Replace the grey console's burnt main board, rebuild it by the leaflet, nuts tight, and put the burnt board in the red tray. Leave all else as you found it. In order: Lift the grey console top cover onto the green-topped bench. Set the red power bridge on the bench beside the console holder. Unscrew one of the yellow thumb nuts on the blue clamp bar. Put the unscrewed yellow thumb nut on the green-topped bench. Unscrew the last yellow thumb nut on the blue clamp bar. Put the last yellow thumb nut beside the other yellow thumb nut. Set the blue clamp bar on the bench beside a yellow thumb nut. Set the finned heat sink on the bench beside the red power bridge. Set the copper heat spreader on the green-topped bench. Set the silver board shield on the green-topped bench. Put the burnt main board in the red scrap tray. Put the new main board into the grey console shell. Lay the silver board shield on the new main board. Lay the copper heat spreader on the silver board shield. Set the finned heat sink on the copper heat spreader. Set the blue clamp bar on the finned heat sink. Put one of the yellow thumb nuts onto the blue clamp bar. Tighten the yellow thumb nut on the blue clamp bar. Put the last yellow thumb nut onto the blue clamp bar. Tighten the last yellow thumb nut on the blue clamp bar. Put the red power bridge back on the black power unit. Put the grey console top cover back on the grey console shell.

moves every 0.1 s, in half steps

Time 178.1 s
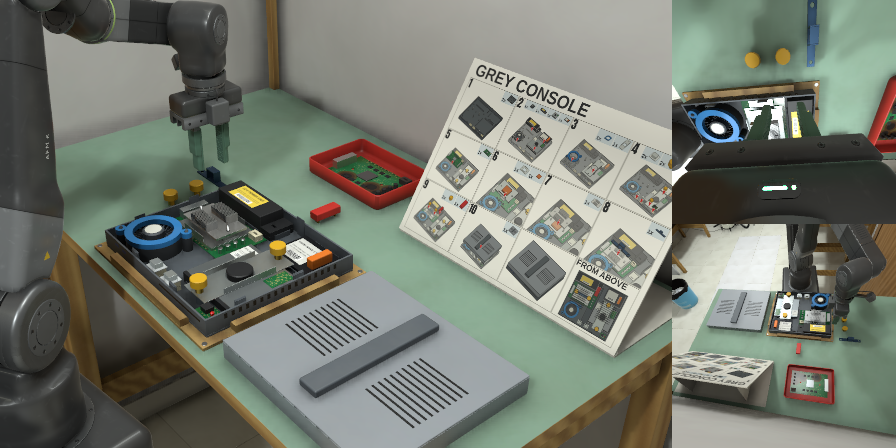C531 R448664573500600499578501563036e407563500

R488500595
R487500589
R487504579
R491512562
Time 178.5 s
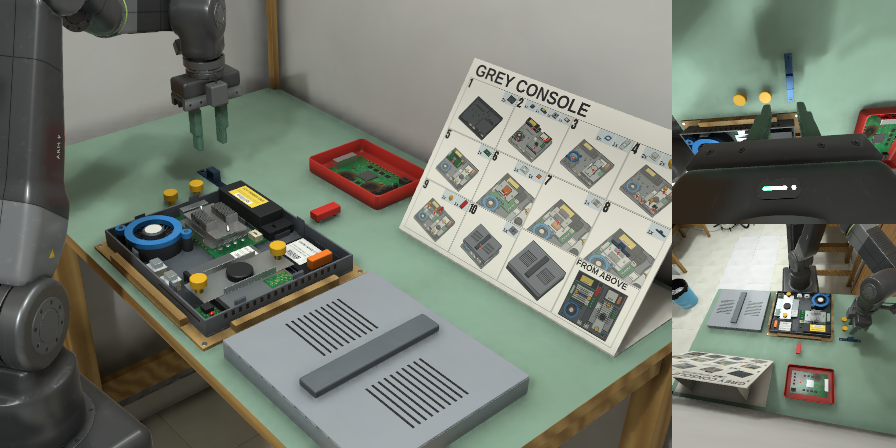C531 R445665592500600499578501563036e408569514

R494526539
R497532519
R499526506
R500516500502500500500
